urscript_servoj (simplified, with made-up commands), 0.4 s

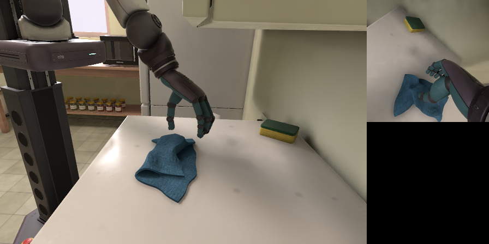R joints 24 49 21 102 63 -4 -95, 598 -35 914, -2 -10 -99, 97 25 -5, 60, tips 15 9 125, 21 84 126, 4 84 126, -13 84 122, -27 86 109. Torso joints 773. Camera 814 -469 1135, -42 82 -39, 88 47 3
servoj([0.4162, 0.8620, 0.3683, 1.7717, 1.0993, -0.0757, -1.6611])
rq_move(97)
set_thumb([0.015, 0.009, 0.125])
set_index([0.021, 0.084, 0.126])
set_middle([0.004, 0.084, 0.126])
set_ring([-0.013, 0.084, 0.122])
set_little([-0.027, 0.086, 0.109])
set_torso([0.773])

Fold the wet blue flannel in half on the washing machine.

servoj([0.2971, 0.9225, 0.0243, 1.5431, 1.1688, 0.2031, -1.4655])
rq_move(96)
